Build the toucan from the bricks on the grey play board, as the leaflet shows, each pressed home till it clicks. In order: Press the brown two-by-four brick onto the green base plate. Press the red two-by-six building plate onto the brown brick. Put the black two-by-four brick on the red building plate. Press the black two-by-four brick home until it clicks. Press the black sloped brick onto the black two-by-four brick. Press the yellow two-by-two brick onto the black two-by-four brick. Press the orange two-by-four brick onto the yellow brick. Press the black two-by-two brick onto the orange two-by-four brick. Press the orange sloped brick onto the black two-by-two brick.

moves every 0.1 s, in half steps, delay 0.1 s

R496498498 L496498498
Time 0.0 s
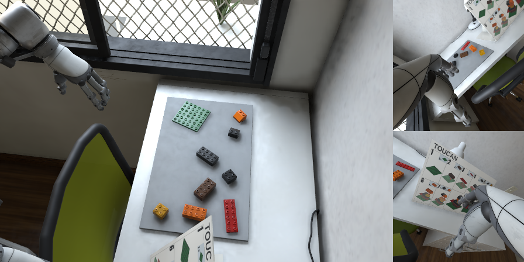C554 R434683292500600500595500467104t509490633i525612635m507613635r489613631e373641220 L424688411500600500406500533104t509510633i525388635m506387635r489387631e342690459

B504502500
B514507500
B528514500
B540520500
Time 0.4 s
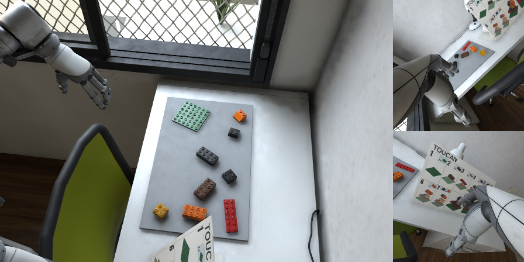C554 R436683292500600500595500467104t509490633i525612635m507613635r489613631e376641221 L427687411500600500406500533104t509510633i525388635m506387635r489387631e345690459

B547524500
B550525500
B547524500
L490492498 B539520500
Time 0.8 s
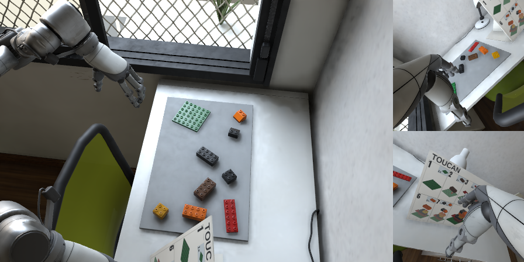C554 R460684295499600500594500467104t509490633i525612635m507613635r489613631e396641224 L450688414499600500406500533104t509510633i525388635m506387635r489387631e365690462

B527514500
B514507500
hold
hold
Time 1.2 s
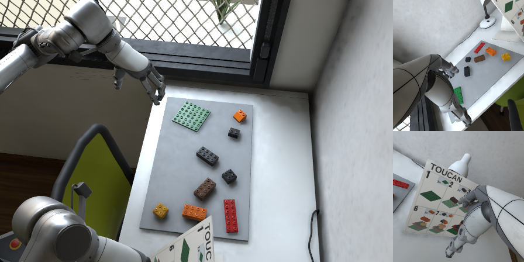C554 R470684297499600500595500467104t509490633i525612635m507613635r489613631e410641225 L461688416499600500406499533104t509510633i525388635m506387635r489387631e378690464

hold
hold
hold
hold
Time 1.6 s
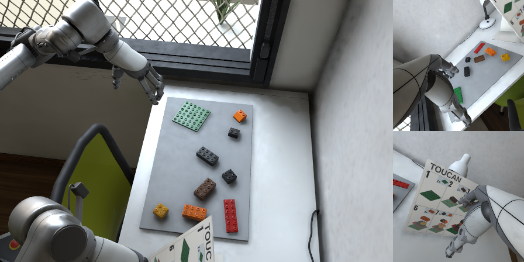C554 R470683296500600500594500467104t509490633i525612635m507613635r489613631e410641225 L460688416500600500406500533104t509510633i525388635m506387635r489387631e378690464

hold
hold
hold
Lr499517501
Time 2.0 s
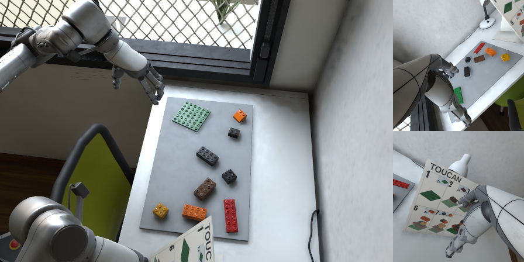C554 R470683296500600500594500467104t509490633i525612635m507613635r489613631e410641225 L460688416500600500406500533104t509510633i525388635m506387635r489387631e378690464

Lr499546491
Li501500500r500566460
Lr501550443
Lr502521452
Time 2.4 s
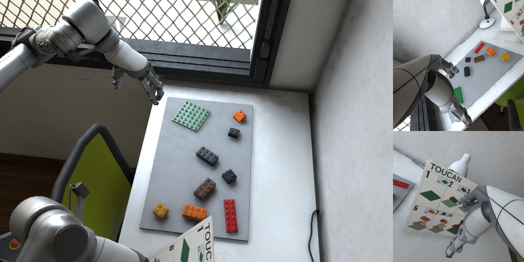C554 R470683297500600500595500467104t509490633i525612635m507613635r489613631e410641225 L460688416500600500406500533104t509510633i525388635m506387635r488448607e378690464

hold
hold
L507504490500502500500t500497501i500502501m500501500
L518514480500504500500t501494501i500505501m500505500
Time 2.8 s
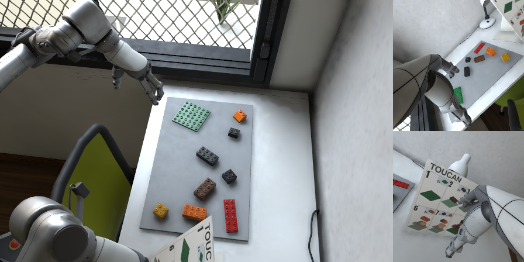C554 R470683297500600500594500467104t509490633i525612635m507613635r489613631e410641225 L460688416500600500406500533104t509510633i526388635m506387635r490457572e378690464

L535524466501508498500t501491501i500508501m500508500
L551534451501512498500t502490500i500509500m500510500
L560538441501516498500t502491499m500510500
L561540438499516497500t501491500m500511500
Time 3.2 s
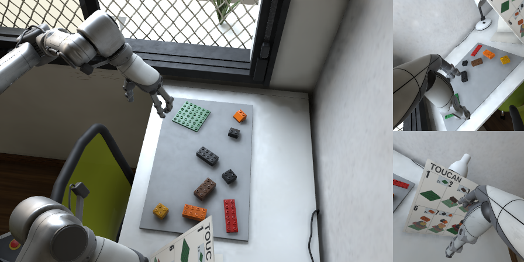C554 R470683297500600500594500467104t509490633i525612635m507613635r489613631e410641225 L469694408499600501408499539084t510499634i525400638m506397635r490457572e383688463

L563540439499516497500t501491500i500502498m500511500
L563540439499516497500t502490500i500506499m500511500
L563540439499516497500t502490500i500509500m500511500e567508469
L564540437497514497500t502490500i500510500m500510500e571524460
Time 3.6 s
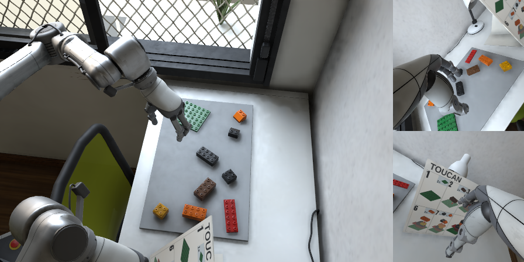C554 R470683297500600500594500467104t509490633i525612635m507613635r489613631e410641225 L483703395499600501413498550064t512488634i526405635m506411635r490457572e395683460

L565540435497514497500t500497500i500511500m500505500e572534454
L564538437497516497500t500498500i500510500m500503500e570538448
L564540437499516497500t500498500i500505500
L563540439499516497500t500499500i500501500m500502500
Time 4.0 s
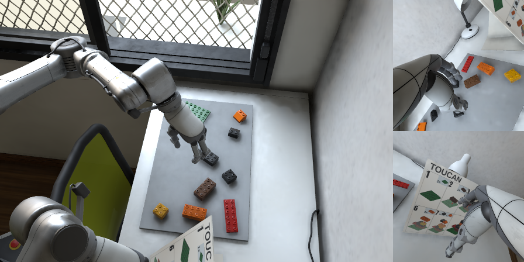C554 R470683297500600500594500467104t509490633i525612635m507613635r489613631e410641225 L496712383499600500419499559047t513482634i526418635m506418635r490457572e409688451

L554540443499514497500t501490499i500504500m500506499r500500498
L545538455499510497500t500499500i500501500m501500500r500500499
L527528470499506497500t500495499i500504499m500502499
L511518485t499503501i500499500m500497501r500500501
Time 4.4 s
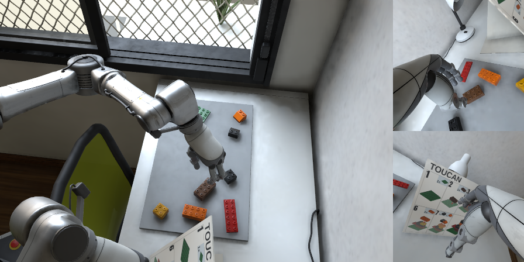C554 R470684296500600500594500467104t509490633i525612635m507613635r489613631e410641225 L508720372499600500425499566039t514476634i526420635m507421635r490457571e421694439

L501508494
hold
Lt500501500
hold
hold
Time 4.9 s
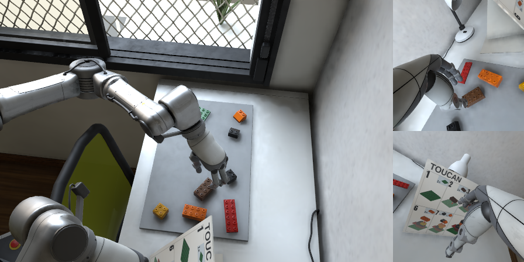C554 R470683296500600500594500467104t509490633i525612635m507613635r489613631e410641225 L509722371500600500425500566043t514479634i526420635m507419636r490457571e422696438

hold
L496496498
L495494498
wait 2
L497498501
hold
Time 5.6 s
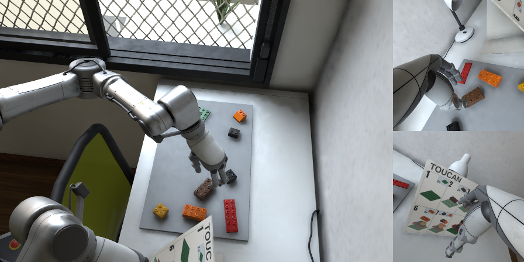C554 R470683296500600500594500467104t509490633i525612635m507613635r489613631e410641225 L508722371500600500425500566043t514479634i526419635m507419636r490457571e422696438

Le502484505
L499496497e502448519
Le502424525
Le503416521
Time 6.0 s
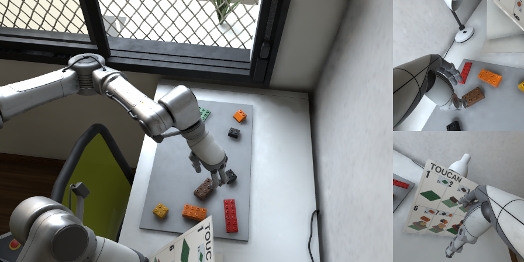C554 R470684297500600500594500467104t509490633i525612635m507613635r489613631e410641225 L508722371500600500425500566043t514479634i526419635m507419636r490457571e422692440

Le501418518
Le501422512
Le505428504
Le504434502
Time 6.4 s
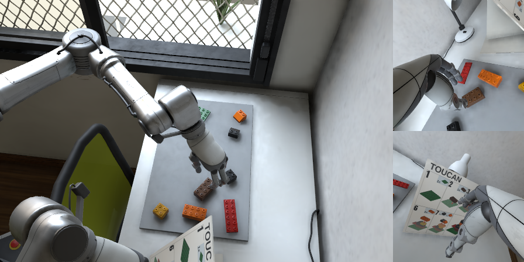C554 R470683296500600500594500467104t509490633i525612635m507613635r489613631e410641225 L508722371500600500425500566043t514479634i526419635m507419636r490457571e422674444

Re503504503 Le503440497
L496496498e505442494
Le505460494
L496498500
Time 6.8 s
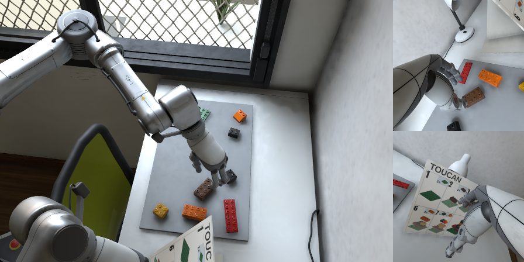C554 R470683297500600500594500467104t509490633i525612635m507613635r489613631e410641225 L508722371500600500425500566043t514479634i526419635m507419636r490457571e422660444

R498498499
hold
hold
L499512497
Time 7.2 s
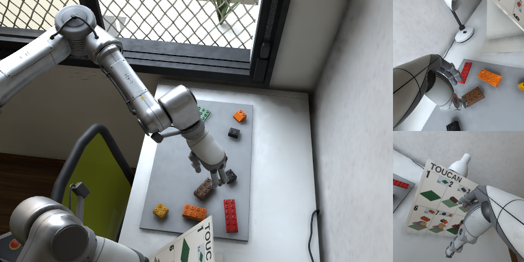C554 R470684297500600500595500467104t509490633i525612635m507613635r489613631e410641225 L508722371500600500425500566043t514479634i526419635m507419636r490457571e422658444

L499528497
L499542497500502500500
L499546497
L498544499
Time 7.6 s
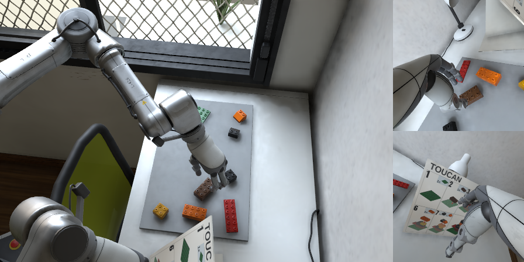C554 R470684296500600500594500467104t509490633i525612635m507613635r489613631e410641225 L508727371500600500425500566043t514479634i526419635m507419636r490457571e423661444

L498542499t500497500i500502500m500503500
L496534498t501494500i500505500m500506500
L496526498i500505500
L496514498t501495500i500505500m500506500
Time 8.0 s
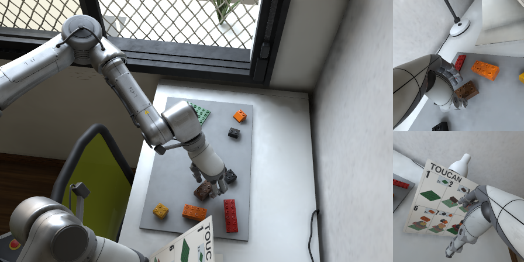C554 R470684297500600500594500467104t509490633i525612635m507613635r489613631e410641225 L509736371500600500425500567038t514476634i526421635m507422636r490457571e424665443

Lt501496500i500505500m500506500
L498498499t501496500i500505500m500506500
Lt500501500i500505500m500501499
Lt501493498i500503499m500504498
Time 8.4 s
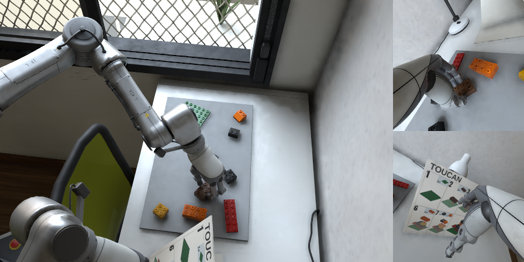C554 R470684296500600500594500467104t509490633i525612635m507613635r489613631e410641225 L509738371500600500425500567029t515473635i526427636m507428636r490457571e424666443

L497496503t502480495i499508498m500510496r500500497
L493486515501498498500t504468489i498512496m500515494
L491472535501496498500t504467488i498515495m499516493r500500497
L484456570500494500500t504467488i498516495m499517493r500500497
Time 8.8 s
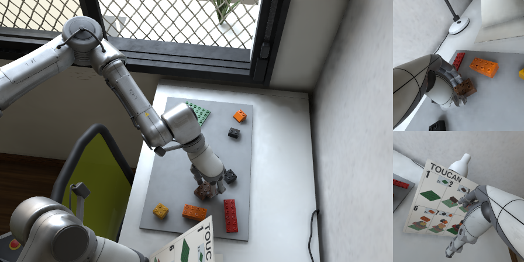C554 R470684296500600500594500467104t509490633i525612635m507613635r489613631e410641225 L508738372500600500425500566026t515471634i526428635m507428635r490456569e423666443

L479448598500490500500t503468488r500500497
L476454616500488500500t503468488r500500497
L473470622500488500500t503468488r500500497
L474486624499490502500t503468488r500499497
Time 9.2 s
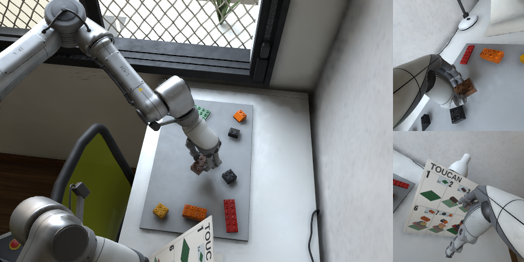C554 R470683297500600500595500467104t509490633i525612635m507613635r489613631e410641225 L505729391501600500421501561025t515470634i526429635m507428635r490456566e412655451

L475494623499490502500t503468488r500499497
L477498623502488501500t503468488
L477504619502488501500t503468488r500499498
L478516606502490501500t503468488
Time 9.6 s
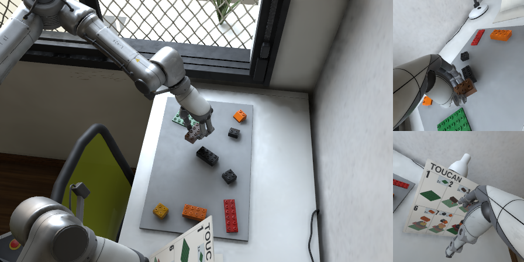C554 R470684297500600500594500467104t509490633i525612635m507613635r489613631e410642225 L500728417500600500416501555025t515470634i526429635m507428635r490455562e401645456

L481526586502492501500t503468488r499499499
L487524553502494501500t503468488r499499499
L494516523t503468488
L497508507t503468488
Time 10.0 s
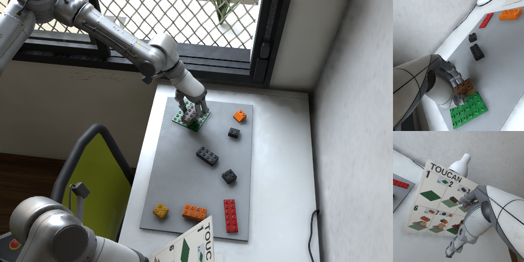C554 R470684297500600500594500467104t509490633i525612635m507613635r489613631e410642225 L497732435500600500413500550025t515470634i526429635m507428635r489454561e397643457

Lt503468488
Lt504468488
Lt504468488
L496498498t504468488
L496504500499498497500t504468488
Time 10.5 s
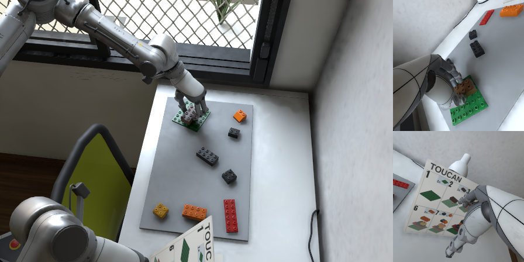C554 R470684296500600500594500467104t509490633i525612635m507613635r489613631e410642225 L497734436500600500413500549025t515470634i526429635m507428635r489454560e397643457

L493510501497496497500t504468488
L493510501t504468488
L494508499498498499500t504468488
L495504496t504468488
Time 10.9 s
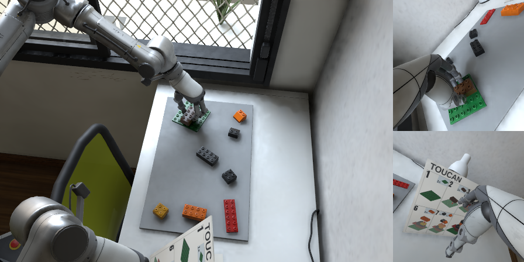C554 R470684297500600500594500467104t509490633i525612635m507613635r489613631e410642225 L496736436501600499412502548025t515470634i526429635m507428635r489454560e397643457

L496502494t504468488
L497510497t504468488
L497520497t504468488
L496528498t504468488
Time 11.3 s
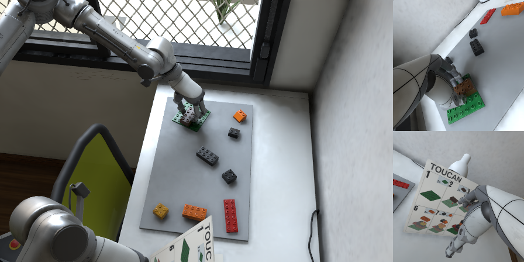C554 R470683297500600500595500467104t509490633i525612635m507613635r489613631e410642225 L496736436502600498412502547025t515470634i526429635m507429635r489454560e397644457

L496534498t504467488m499516494
L498532499t503468488m499517494
Lt504467488
Lt504467488
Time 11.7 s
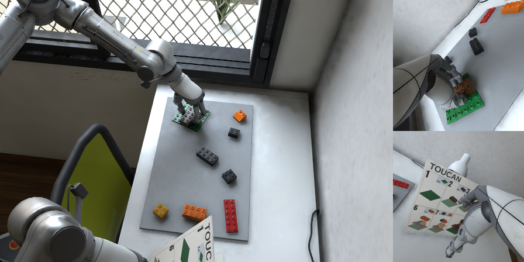C554 R469683296500600500594500467104t509490633i525612635m507613635r489613631e410642225 L496738436503600499412503547025t515471634i526429635m507429635r489454560e398645457

Lt504467488
L496526498t502475492i498511497m499512496
L496516498t501491498i499504499m500504499
L496506498t500501500i500499500m500500501
L496500498m500499500
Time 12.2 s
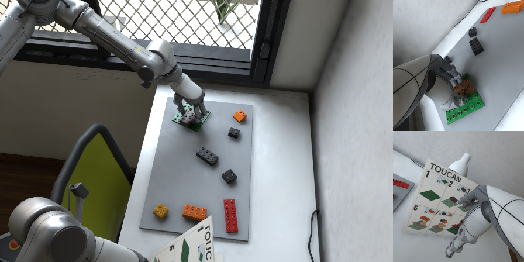C554 R470684296500600500594500467104t509490633i525612635m507613635r489613631e410642226 L496738436502600499412502547027t515472634i525429635m508429635r489454560e398645457

L496496498t500501500i500499500
Li500499500m500499499
Lt500502500i500497500m500497500
Lt499506500i500493500m500493500r500501503
L496494498t499508500i500493500m500492500r501502506
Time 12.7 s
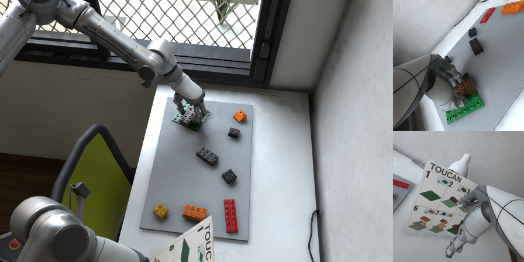C554 R470684297500600500595500467104t509490633i525612635m507613635r489613631e410642225 L496738436501600498412502548031t515474634i526427635m508426635r489454560e397644457

L496482498t499505500m499495500r501502508
L498468499t500501500r500502507
L499452497r500501505
L497446497
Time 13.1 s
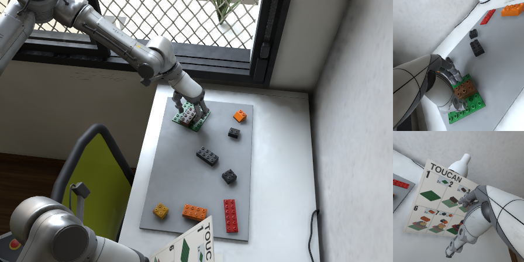C554 R470684297500600500595500467104t509490633i525612635m507613635r489613631e410642225 L496735436502600499412502547044t514480634i526420635m507419635r489456568e396643457

L496460498
hold
hold
Lr500500501
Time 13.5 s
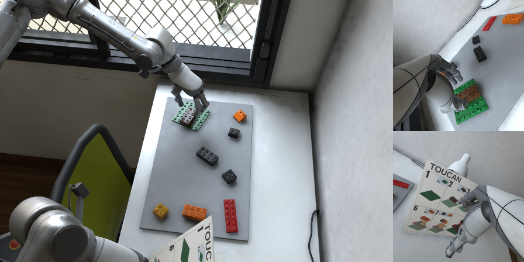C554 R470683296500600500594500467104t509490633i525612635m507613635r489613631e410642225 L496727436502600499412502548044t514479634i526420635m507419635r489457571e394639457

hold
hold
Lt500501501i500498501m500501500
Lt499507501i498490502m499510496
Lt497518502i495480502m499526478
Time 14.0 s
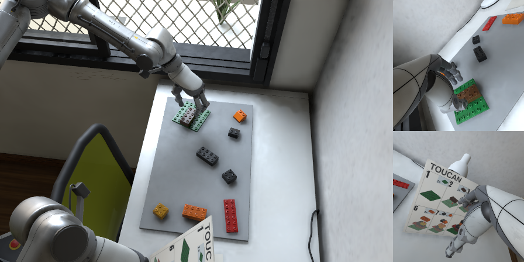C554 R470684296500600500595500467104t509490633i525612635m507613635r489613631e410642225 L496727436502600498412502548044t514480634i526419635m507419635r489457572e395639457

Lt496525499i495474499m500532456
Lt497522498i494481498m501522456
Lt498514497i495489497m501507473
Lm501502490
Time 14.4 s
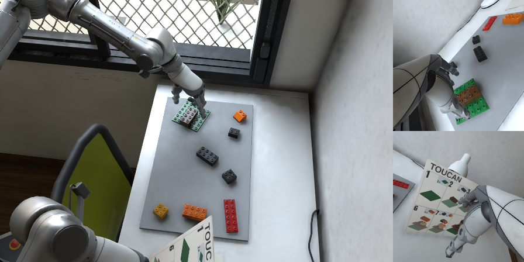C554 R470684297500600500594500467104t509490633i525612635m507613635r489613631e410642225 L496727436501600498412502548065t510504635i520392636m506453594r489457572e395639457

Lm500500494
hold
L502498490499498502500t501494501i499503501m500499497
L507498475498496504500t501490501i499507501
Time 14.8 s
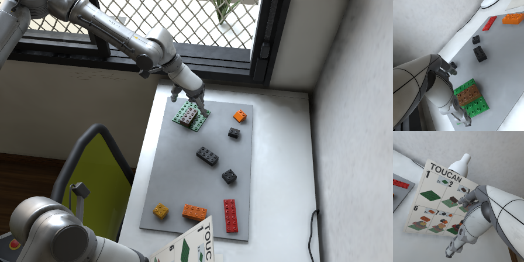C554 R470684297500600500594500467104t509490633i525612635m507613635r489613631e410642225 L496727436501600498412502548072t509510633i517389635m507454581r489457572e395639457

L518496447498492505500t502488501i500510501
L527496416496486505500t502489500i500510500
L536498393495482502500t502490498i500509499e544536489
L539498381493480501500t502490494i500509496
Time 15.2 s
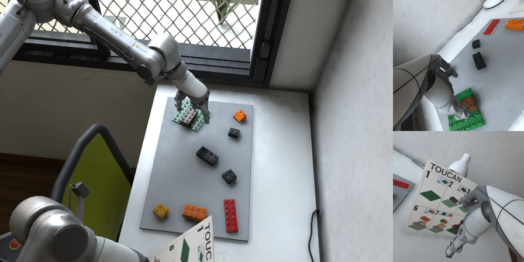C554 R470684297500600500594500467104t509490633i525612635m507613635r489613631e410642225 L500727426498600496409499542054t511497634i516400636m507453580r489457572e398643456

L540498378493478501500t502490491i500509492
L538502379493478501500t502490490i500509490
L540504378494478499500t501496495i500509491
L540508378494478499500t501498497i500504495
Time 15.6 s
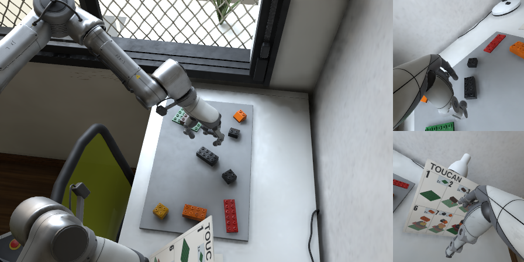C554 R470684296500600500594500467104t509490633i525612635m507613635r489613631e410641225 L508728401497600491404499528034t514484625i516413628m507453580r489457572e409653453

L540514380494480499500t500499499i500503499
L538516379494480499500i500501500
L539518377494478499500t500498500
L540518380494478499500t499500502i500502499e574562419
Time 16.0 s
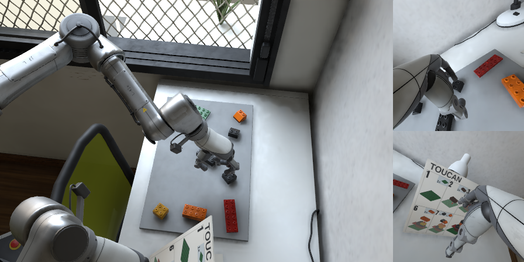C554 R470684296500600500594500467104t509490633i525612635m507613635r489613631e410641225 L517731376497599486401499513029t514481622i516419624m507453580r489457572e424667443

L535518389495480498500t500496501i501506499m500500498r500499498
L529518403497484497500t500499499i500500501m500499500r500499500
L519518430501488498500t500498499i500502500m500500499r500500499
L511512461t500501499i499497500m500500501r500500501
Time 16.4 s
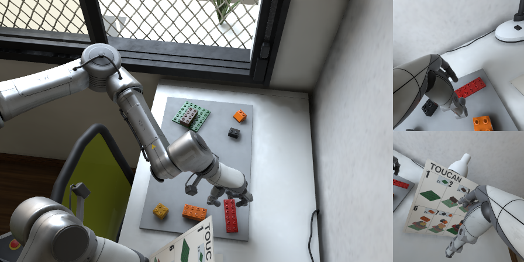C554 R470684296500600500594500467104t509490633i525612635m507613635r489613631e410641225 L525735353500598483400500499025t515479623i517423623m507453579r489456571e437678427

L502506486500498500500i500498500
hold
hold
hold
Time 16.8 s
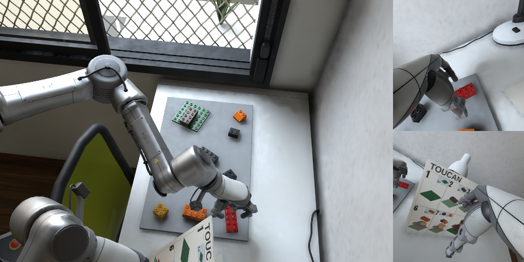C554 R470684297500600500594500467104t509490633i525612635m507613635r489613631e410641225 L526737348500599483400500496027t515479622i517420624m507453580r489456571e440681422

L498510499501498498500
L499524502t500498500i500502500
L497528501t501495500i501505500
L498522499
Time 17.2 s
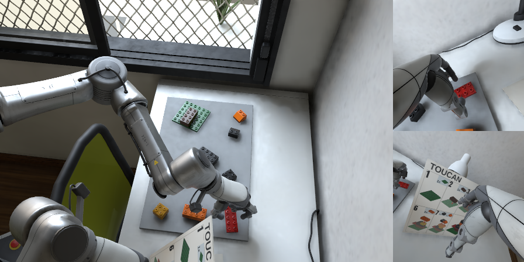C554 R470684296500600500594500467104t509490633i525612635m507613635r489613631e410641225 L526739348501599483400500495027t515479622i517420624m507453580r489456571e440683422

L498512499t501495500i501505500
Lt501496500i500505500
Lt501496500i500505500
Lt501495500i500505500
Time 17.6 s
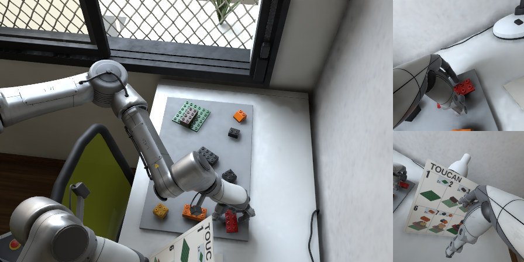C554 R470684296500600500594500467104t509490633i525612635m507613635r489613631e410641225 L527743348501599483400500495017t516473622i518426624m507453580r489456571e439685421

L498498499t501495500i501505500
Lt500497499i500503499
Lt500496499i501505498m500500498r500500498
L497496503t501494498i501506497m500500497r500500497
L491478516500504500500i501505498m500500497r500500497
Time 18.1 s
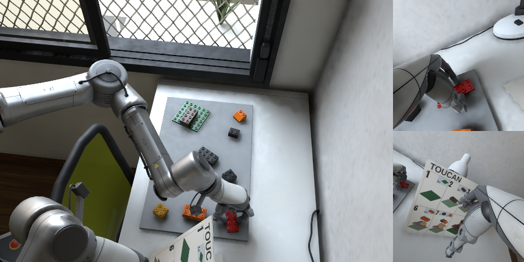C554 R470684296500600500594500467104t509490633i525612635m507613635r489613631e410641225 L527743348501599483400500495014t516471622i518430624m507453580r489456571e439685421

L483460538500508500500t501493498m500500497r500500497
L473448573500514500500i501506498e466446561
L462454603500518500500t501492498i501507498m500500498r500499498e446432581
L455470622500522500500
